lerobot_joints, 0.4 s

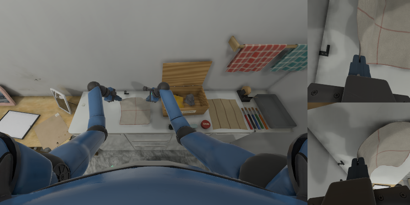R joints -18 25 70 24 -76 103, 604 44 119, 18 47 -86, -98 1 -20, 2. L joints 18 26 69 30 -92 -110, 606 268 119, 18 -47 -86, -98 1 -21, 2. Torso joints 767. Base. Head 0 58. Camera 99 0 882, 53 0 -85, 0 -100 0
{"right_j1.pos": -17.8, "right_j2.pos": 25.2, "right_j3.pos": 69.6, "right_j4.pos": 23.8, "right_j5.pos": -75.9, "right_j6.pos": 103.3, "right_grip.pos": 2, "left_j1.pos": 17.9, "left_j2.pos": 25.9, "left_j3.pos": 68.6, "left_j4.pos": 30.2, "left_j5.pos": -92.4, "left_j6.pos": -109.5, "left_grip.pos": 2, "t1.pos": 767.3, "forward.pos": 0.0, "left.pos": 0.0, "turn_left.pos": 0.0, "pan.pos": 0.1, "tilt.pos": 57.9}

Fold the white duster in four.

{"right_j1.pos": -17.2, "right_j2.pos": 29.2, "right_j3.pos": 62.7, "right_j4.pos": 24.5, "right_j5.pos": -74.1, "right_j6.pos": 101.8, "right_grip.pos": 4, "left_j1.pos": 17.5, "left_j2.pos": 29.8, "left_j3.pos": 61.7, "left_j4.pos": 29.9, "left_j5.pos": -90.2, "left_j6.pos": -110.3, "left_grip.pos": 4, "t1.pos": 767.3, "forward.pos": 0.0, "left.pos": -0.1, "turn_left.pos": 0.0, "pan.pos": 0.1, "tilt.pos": 57.9}
